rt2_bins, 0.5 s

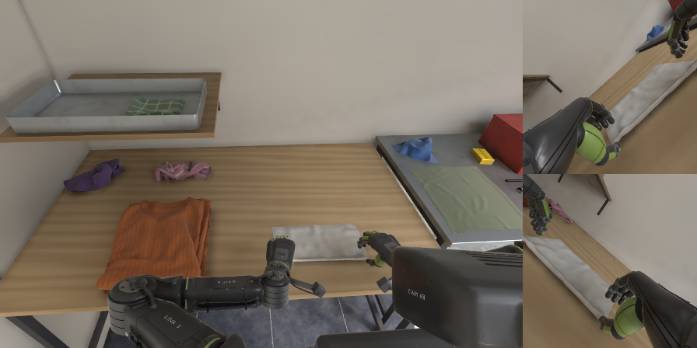R 430 -132 41, 40 11 -91, 88 22 41, 34, tips 14 23 124, 21 71 125, 4 71 125, -12 72 122, -28 74 109. L 430 115 38, 40 -10 -91, -88 23 -42, 34, tips 15 -23 124, 21 -72 125, 4 -72 125, -13 -72 122, -28 -74 109. Base. Camera -46 231 777, 76 -6 -65, -6 -100 1

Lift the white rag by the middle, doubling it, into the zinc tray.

0 132 123 146 121 151 145 119 128 122 128 128 134 128 128 134 128 128 134 128 128 134 128 132 133 147 133 151 111 119 128 134 128 128 122 128 128 122 128 128 122 128 128 122 128 128 128 128
